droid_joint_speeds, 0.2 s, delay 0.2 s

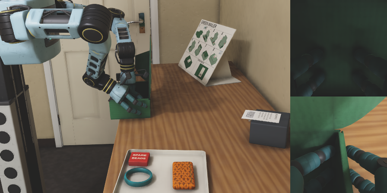R joints 95 14 -141 120 -161 82 48, 456 -98 44, 80 -7 -59, -5 -100 4, 11, tips 19 -12 130, 19 15 131, -19 16 129, -19 -14 131. L joints 77 27 -104 104 -106 74 -8, 396 55 17, 0 -1 -100, 3 -100 1, 41, tips 19 28 131, 19 -28 130, -19 -28 131, -19 29 131. Torso joints 725. Base. Camera 530 -1318 534, -4 94 -34, 100 3 -5

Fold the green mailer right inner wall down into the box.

[0.27, 0.38, -0.01, 0.31, 0.01, -0.44, -0.09, 0.91, 0.000, 0.000, 0.000, 0.000, 0.000, 0.000, 0.000, -0.022, -0.002, 0.000, 0.005, -0.002, 0.00, 0.00, 0.00, 0.00, 0.00, 0.00, 0.00, 0.63, 0.000, 0.000, 0.000, 0.000, 0.000, 0.000, 0.000, 0.000, 0.000, 0.000, 0.000, 0.000, -0.002, 0.000, 0.000, 0.00]
